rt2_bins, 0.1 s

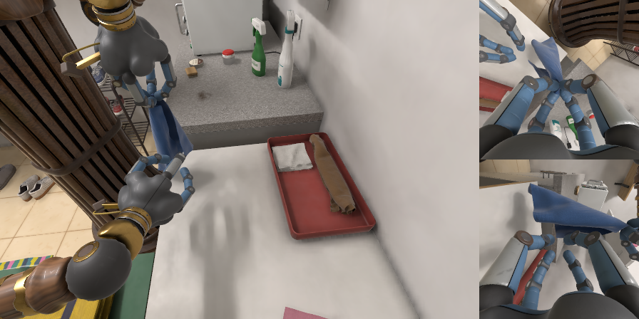R 531 -159 997, -21 93 -30, 54 36 76, 32, tips 0 -26 179, 26 0 179, 0 26 179, -26 0 179. L 464 -73 1141, -18 23 -96, -93 -36 8, 6, tips 0 14 175, 12 -1 174, -1 -12 174, -10 3 173. Base. Camera 834 -444 1419, -26 62 -74, 94 33 -5

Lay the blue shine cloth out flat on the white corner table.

0 128 131 129 128 126 129 213 128 128 128 128 128 128 128 128 128 128 128 128 128 128 128 128 128 128 255 128 128 128 128 128 128 128 128 128 128 128 128 128 128 128
